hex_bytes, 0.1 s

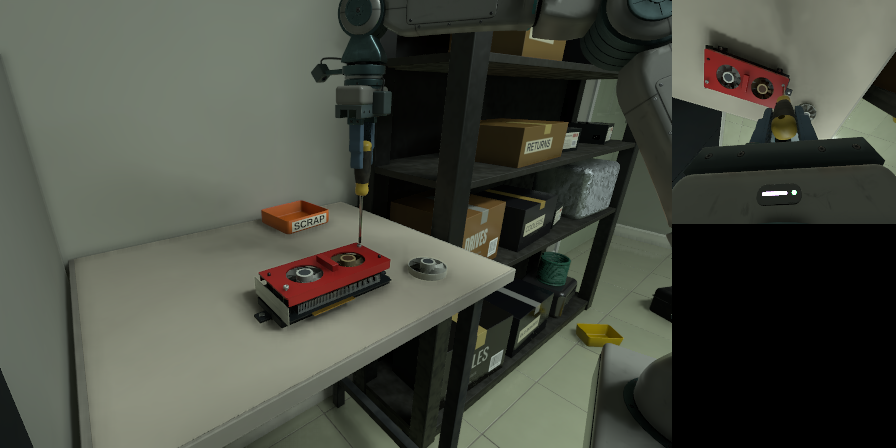R 46 111 620, 1 100 -1, 48 0 88, 31. Base. Camera 332, 0 35 94, 100 0 0

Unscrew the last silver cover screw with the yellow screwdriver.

8008008008038029A2FF2800800800
